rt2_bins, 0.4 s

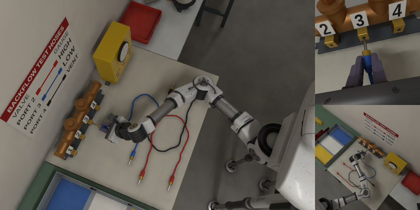R 883 202 80, 77 8 -64, 10 -99 0, 16. Camera 527 421 1279, 15 -33 -93, -89 -46 3

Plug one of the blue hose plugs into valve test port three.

0 136 129 128 128 128 128 255
